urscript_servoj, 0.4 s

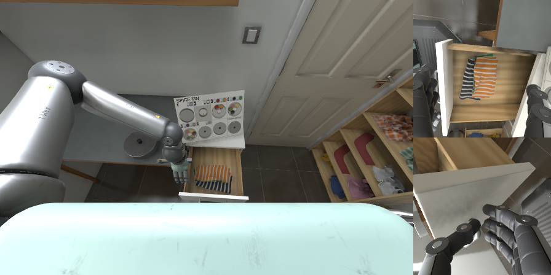R joints 11 43 -121 80 59 -5 -130, 201 -177 700, 60 51 -61, -50 -36 -79, 4, tips 0 -11 145, 23 10 147, 0 10 147, -23 10 147. L joints 91 22 -128 123 -58 -26 4, 367 116 922, 13 0 -99, 99 -3 13, 126, tips 0 76 145, 23 -74 147, 0 -74 147, -23 -74 146. Torso joints 881. Base. Head 0 58. Camera 122 -1 1593, 53 0 -85, 0 -100 0
servoj([0.1971, 0.7554, -2.1147, 1.3926, 1.0241, -0.0833, -2.2640]) # right
rq_move(247) # right
set_thumb([0.000, -0.011, 0.145]) # right
set_index([0.023, 0.010, 0.147]) # right
set_middle([0.000, 0.010, 0.147]) # right
set_ring([-0.023, 0.010, 0.147]) # right
servoj([1.5857, 0.3909, -2.2309, 2.1535, -1.0088, -0.4586, 0.0652]) # left
rq_move(0) # left
set_thumb([0.000, 0.076, 0.145]) # left
set_index([0.023, -0.074, 0.147]) # left
set_middle([0.000, -0.074, 0.147]) # left
set_ring([-0.023, -0.074, 0.146]) # left
set_torso([0.881])
set_base([0.000, 0.000, 0.0000])
set_head([0.0002, 1.0120])

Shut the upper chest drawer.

servoj([0.1962, 0.7523, -2.1135, 1.3884, 1.0207, -0.0860, -2.2619]) # right
set_thumb([0.000, -0.012, 0.145]) # right
set_middle([0.000, -0.073, 0.147]) # left
set_base([0.000, 0.000, 0.0001])
set_head([0.0020, 1.0116])
